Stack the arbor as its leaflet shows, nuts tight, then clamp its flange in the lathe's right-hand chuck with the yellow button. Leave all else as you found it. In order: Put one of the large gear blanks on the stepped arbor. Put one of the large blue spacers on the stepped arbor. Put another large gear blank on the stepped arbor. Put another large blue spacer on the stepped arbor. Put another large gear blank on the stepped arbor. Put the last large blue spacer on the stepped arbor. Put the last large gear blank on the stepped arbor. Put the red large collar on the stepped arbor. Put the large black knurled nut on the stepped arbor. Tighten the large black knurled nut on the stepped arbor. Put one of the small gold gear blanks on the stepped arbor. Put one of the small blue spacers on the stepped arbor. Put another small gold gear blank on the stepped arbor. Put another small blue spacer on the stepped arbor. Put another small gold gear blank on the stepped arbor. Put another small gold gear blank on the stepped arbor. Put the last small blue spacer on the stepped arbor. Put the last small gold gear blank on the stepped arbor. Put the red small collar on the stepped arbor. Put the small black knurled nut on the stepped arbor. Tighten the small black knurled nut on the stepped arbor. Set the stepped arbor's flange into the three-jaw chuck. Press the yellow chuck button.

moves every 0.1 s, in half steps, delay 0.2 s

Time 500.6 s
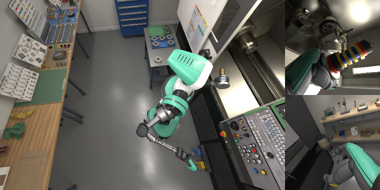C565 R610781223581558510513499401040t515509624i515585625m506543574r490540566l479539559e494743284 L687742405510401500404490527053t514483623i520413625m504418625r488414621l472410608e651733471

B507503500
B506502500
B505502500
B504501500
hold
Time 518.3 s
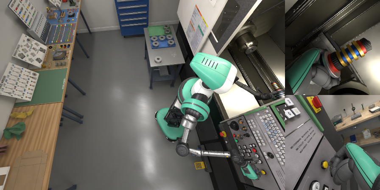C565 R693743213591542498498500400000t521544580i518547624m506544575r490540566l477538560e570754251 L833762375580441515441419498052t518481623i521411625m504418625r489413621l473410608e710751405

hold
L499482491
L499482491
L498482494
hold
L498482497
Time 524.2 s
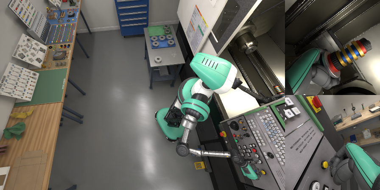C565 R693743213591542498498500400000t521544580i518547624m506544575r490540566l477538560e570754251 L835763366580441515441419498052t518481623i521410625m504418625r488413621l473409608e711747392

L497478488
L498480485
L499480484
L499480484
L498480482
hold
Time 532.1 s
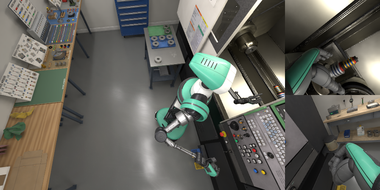C565 R646781214582557511513500401000t521544580i517548625m506544575r490540566l477538560e529743276 L787778372580442515441419499096t516512623i521396625m504394625r488394621l472396602e693765428

L403508519e469500541
L425508517e478500528
L450506511
L475502506
hold
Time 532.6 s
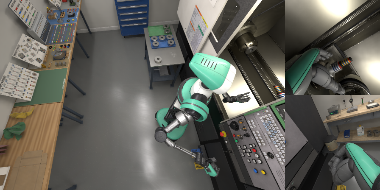C565 R645781214582557511513500401000t521544580i517548625m506544575r490540566l477538560e529743276 L764780376580442515441419499096t516512623i521396625m504394625r488394621l472396602e685765440

L500500500
hold
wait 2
R501498502 L502502499
R503498505 L503504498
R504498507 L504506500
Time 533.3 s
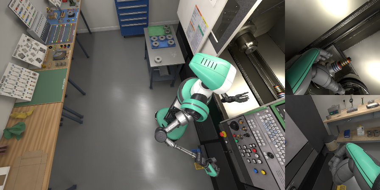C565 R646781214582557511513500401000t521544580i517548625m506544575r490540566l477538560e529743276 L761781377579441515440420498096t516512623i521396625m504394625r488394621l472396602e684765441

L503504501
hold
L500500500
hold
hold
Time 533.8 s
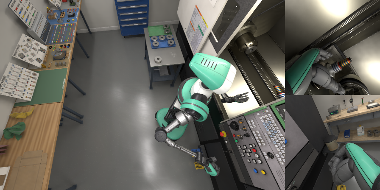C565 R646781215582557511513500401000t521544580i517548625m506544575r490540566l477538560e530744276 L761782377579441515440420498096t516512623i521396625m504394625r488394621l472396602e683766441

hold
hold
hold
hold
hold
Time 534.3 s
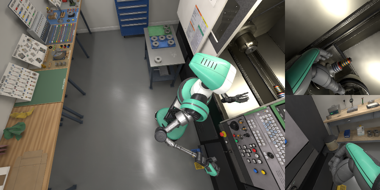C565 R646781215582557511513500401000t521544580i517548625m506544575r490540566l477538560e530744276 L761782377579441515440420498096t516512623i521396625m504394625r488394621l472396602e683766441

hold
hold
hold
hold
hold
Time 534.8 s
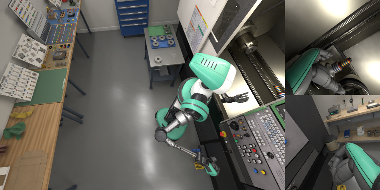C565 R646781215582557511513500401000t521544580i517548625m506544575r490540566l477538560e530744276 L761782377579441515440420498096t516512623i521396625m504394625r488394621l472396602e683766441

done
